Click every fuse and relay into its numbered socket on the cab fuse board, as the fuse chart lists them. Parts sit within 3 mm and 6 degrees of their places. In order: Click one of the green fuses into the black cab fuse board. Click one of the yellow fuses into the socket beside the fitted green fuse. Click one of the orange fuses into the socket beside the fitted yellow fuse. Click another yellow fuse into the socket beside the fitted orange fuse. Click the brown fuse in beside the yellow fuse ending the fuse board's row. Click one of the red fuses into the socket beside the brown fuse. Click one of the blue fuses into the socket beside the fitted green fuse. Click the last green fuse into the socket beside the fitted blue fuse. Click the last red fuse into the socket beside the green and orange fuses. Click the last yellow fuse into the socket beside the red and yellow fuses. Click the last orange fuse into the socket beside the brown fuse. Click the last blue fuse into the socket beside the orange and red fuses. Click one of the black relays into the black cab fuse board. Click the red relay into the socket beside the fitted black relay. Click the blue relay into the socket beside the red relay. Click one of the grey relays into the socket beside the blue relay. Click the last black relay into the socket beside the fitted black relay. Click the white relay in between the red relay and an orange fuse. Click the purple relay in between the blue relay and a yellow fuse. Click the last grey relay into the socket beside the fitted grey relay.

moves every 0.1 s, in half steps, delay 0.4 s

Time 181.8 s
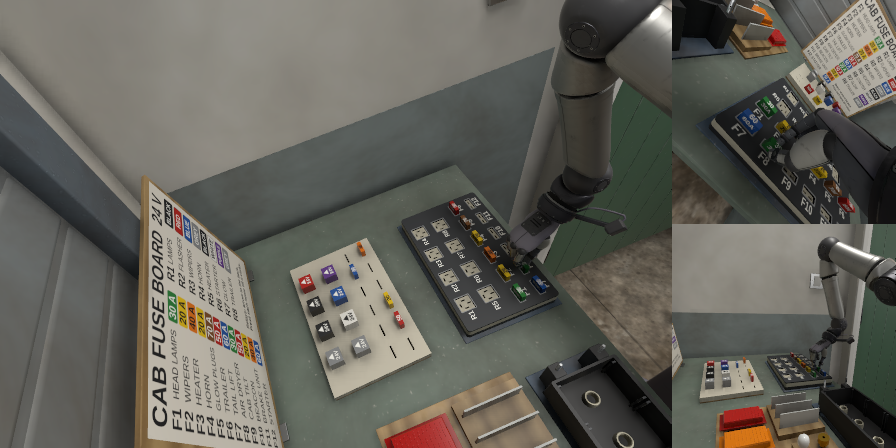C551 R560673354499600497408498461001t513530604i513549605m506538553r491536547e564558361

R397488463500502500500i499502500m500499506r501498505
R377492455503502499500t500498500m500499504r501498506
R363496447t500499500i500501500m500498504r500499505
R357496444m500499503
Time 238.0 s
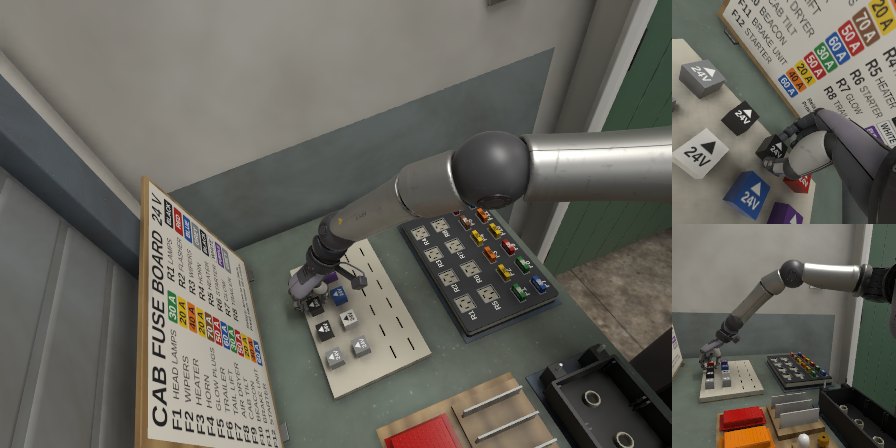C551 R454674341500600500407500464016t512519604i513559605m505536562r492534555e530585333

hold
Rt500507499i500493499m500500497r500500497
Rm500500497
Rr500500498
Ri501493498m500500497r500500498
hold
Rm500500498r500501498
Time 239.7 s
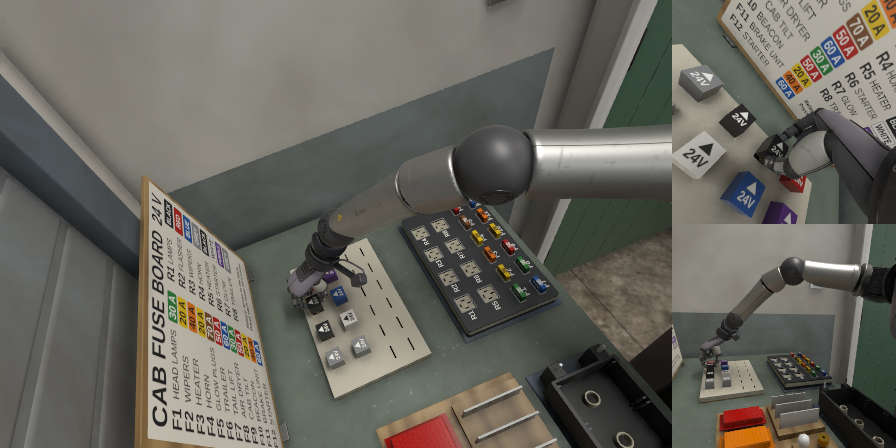C551 R454671341500600500407500464014t512520604i512557605m506537554r492535548e530583333

R633480489
R648492486e559412572
R655498481499500497500e550426529
R658500480
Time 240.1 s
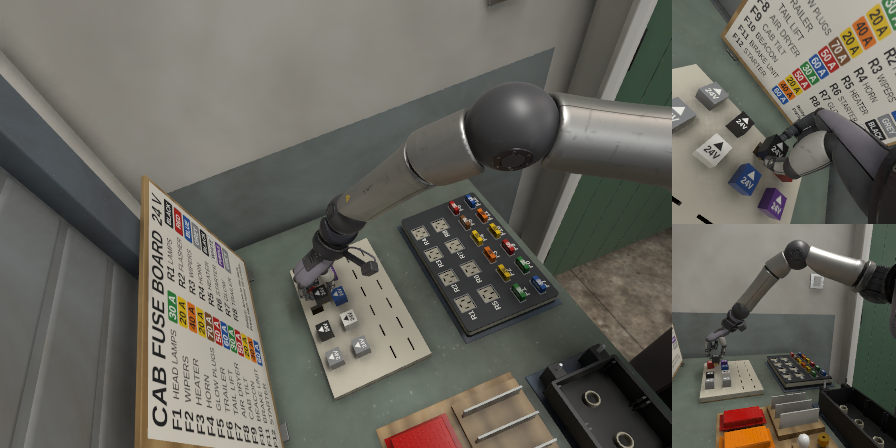C551 R461662341499600500407499465014t512520604i512557605m506538554r492536548e533570334

R656500483502502496500
R652498488
R650498491501504498500
R646500494500504500500
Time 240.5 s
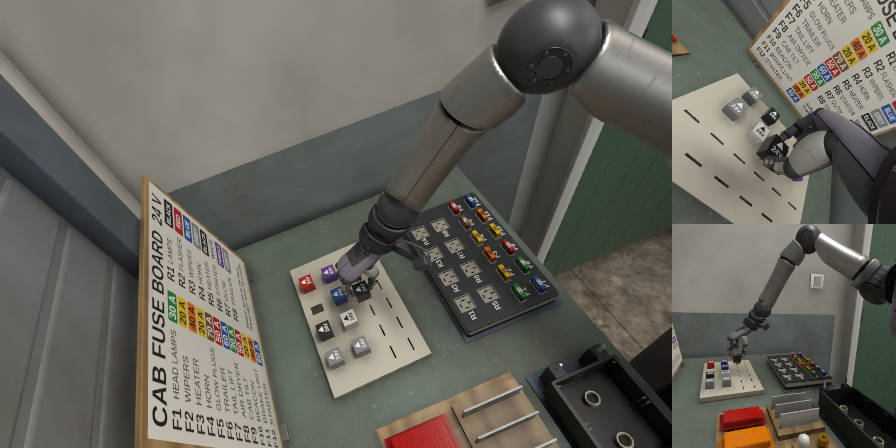C551 R483661340499600499406499465014t512520604i512557605m506538554r492536548e542555344

R642504494
R622514492
R600524492
R566530495503502499500
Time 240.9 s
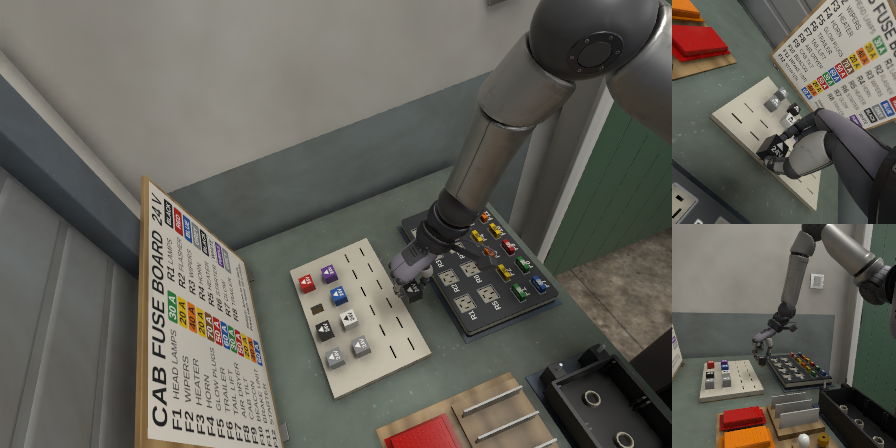C551 R507661337500600499406500466014t512520604i512557605m506538554r492536548e546547336

R538532497
R519526499
R508516498
R504508497
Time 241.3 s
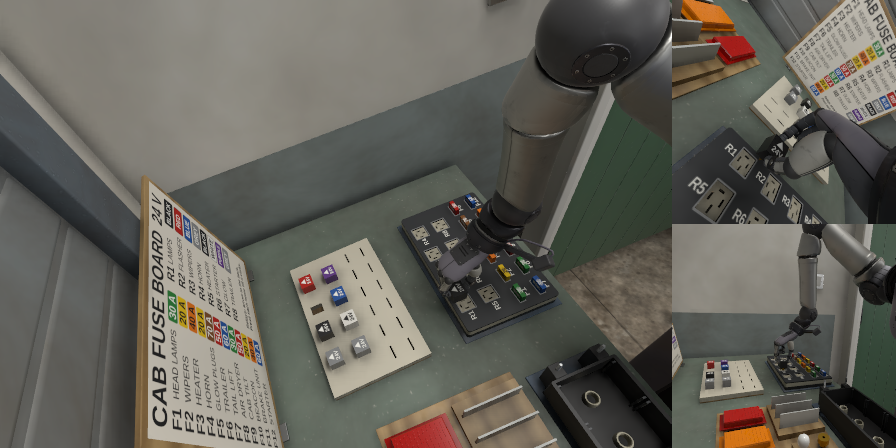C551 R526663336500600499406500467014t512520604i512557605m506538554r492536548e546547332

hold
hold
R501500498
hold
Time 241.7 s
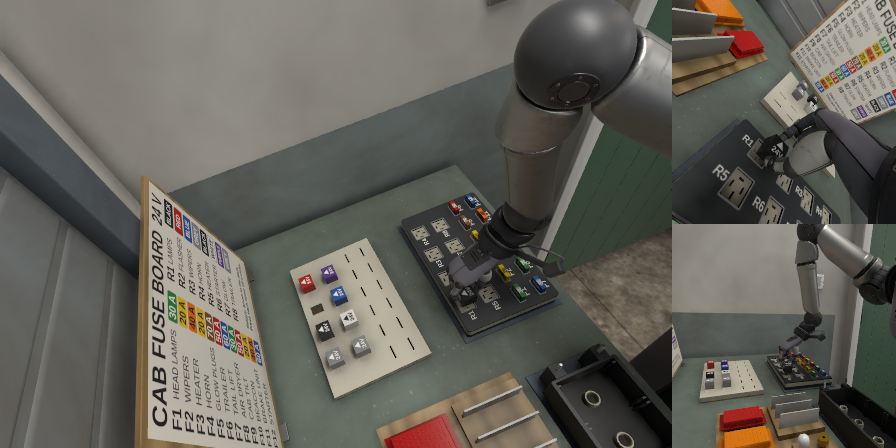C551 R529667336500600500405500468014t512520604i512557605m506538554r492536548e542551332

hold
hold
hold
R501500498
hold
R499500497
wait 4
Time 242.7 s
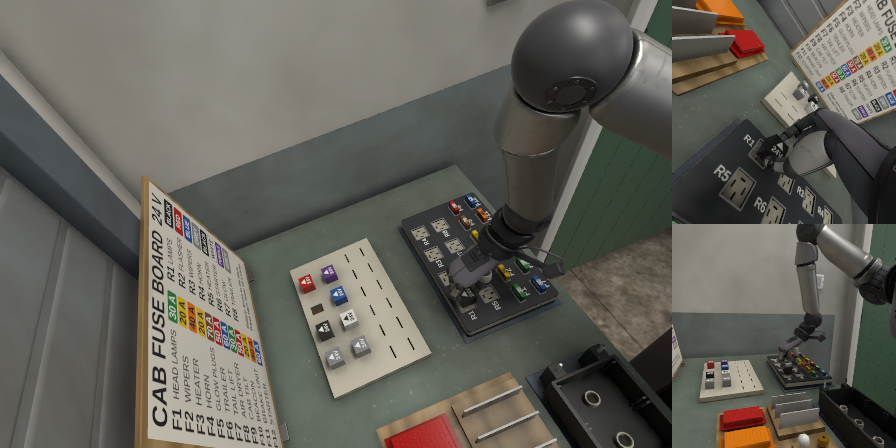C551 R529668336500600500405500468014t512520604i512557605m506538554r492536548e542552332

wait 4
R503500499
R503502499
R503506499
R503510499
R503512499
R501512498
R501508498
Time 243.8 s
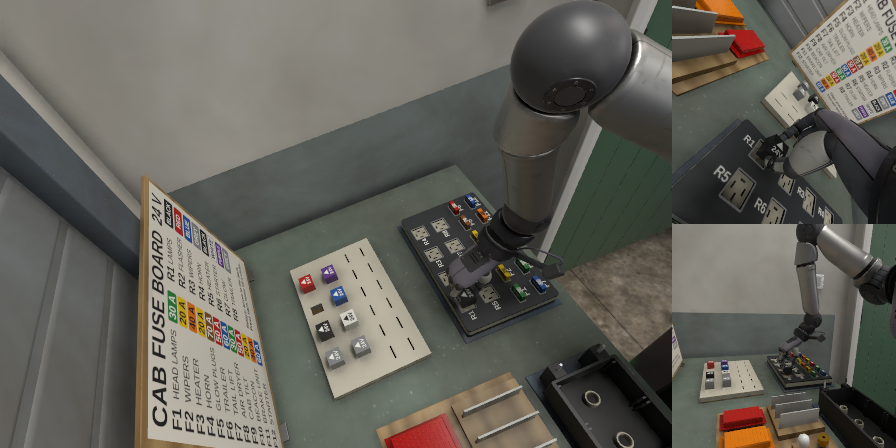C551 R529668336500600500405500468014t512520604i512557605m506538554r492536548e542552332

hold
hold
hold
R501502498t501515496i502486497m500500501
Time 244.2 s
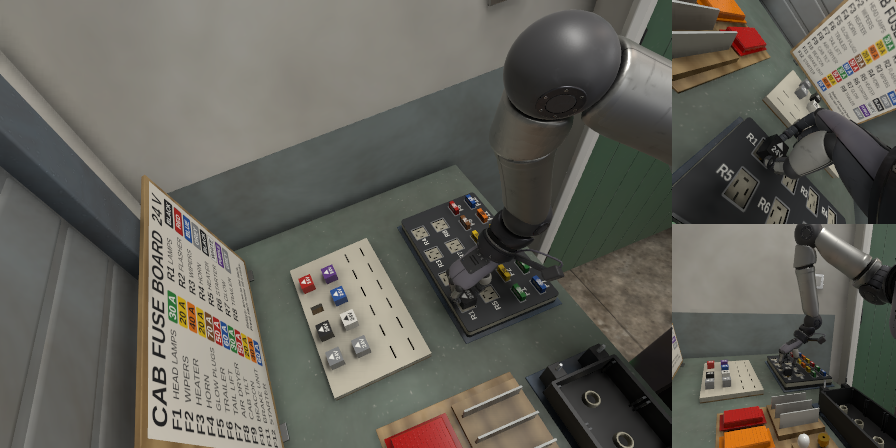C551 R529670336500600500405500468014t512520604i512557605m506538554r492536548e540554333

R501504498t503526491i504476491
R501510498t504533486i506470486
R501516498m500500499r500500499
R501522498t504532486i506468485
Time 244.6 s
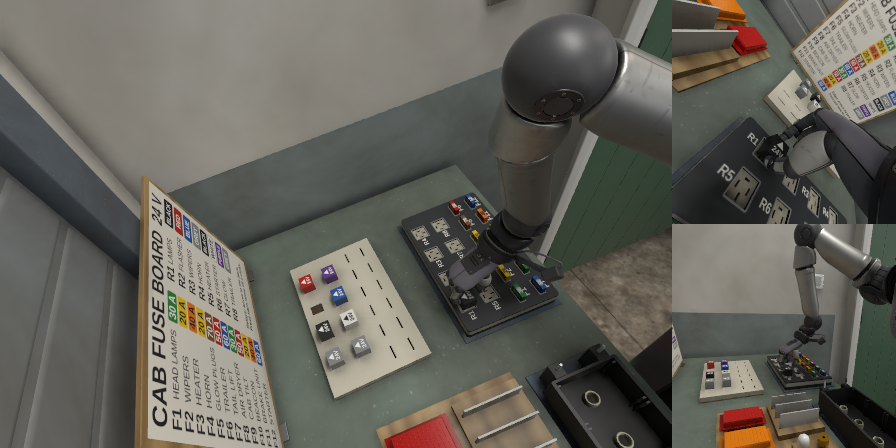C551 R529670336500600500405500468014t512520604i512556605m506538554r492536548e540555333

R501524498r500501499
R503524499m500500499
R500520500
R500506500498500499500
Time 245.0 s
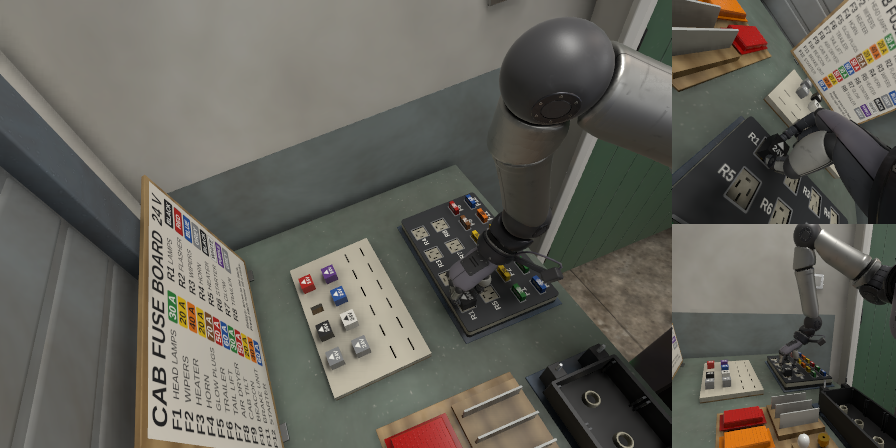C551 R529671336500600500405500468012t512522604i512556605m506537554r492536548e540556333

R501496498
R501492498
R501492498
hold
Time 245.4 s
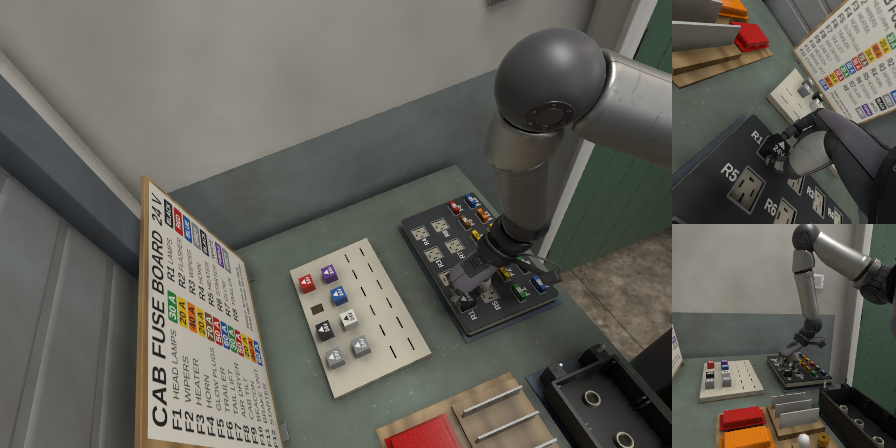C551 R529673336499600500405499468012t512522604i513556605m506537553r492536547e538558333

hold
hold
R501496498t503525491i504475490
Rt501509498i501491498
